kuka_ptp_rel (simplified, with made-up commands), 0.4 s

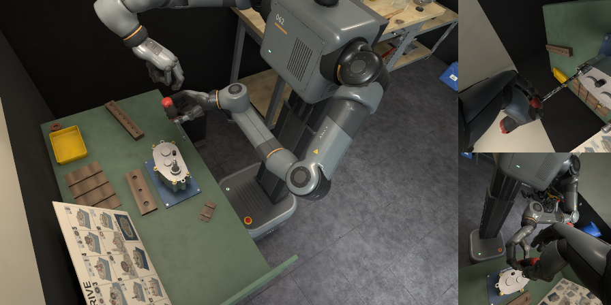R joints 55 55 -33 106 118 -103 -67, 471 -126 1240, 0 0 -100, -68 73 0, 46, tips 17 16 124, 26 78 125, 6 78 124, -13 40 67. L joints 46 35 -89 118 -30 -62 7, 469 -92 1112, 94 10 -32, -7 99 11, 15, tips 17 -28 124, 25 -60 124, 6 -59 124, -14 -61 120. Torso joints 843. Base. Camera 685 491 1807, -36 -45 -82, -85 51 10

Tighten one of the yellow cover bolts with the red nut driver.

R: PTP_REL {A1 4.30, A2 -0.85, A3 -5.68, A4 -2.44, A5 2.09, A6 -1.59, A7 -7.33}
R: GRIP(46.0)
L: PTP_REL {A1 -0.91, A2 -5.65, A3 -2.32, A4 -9.20, A5 -14.05, A6 -1.24, A7 5.04}
L: GRIP(0.0)
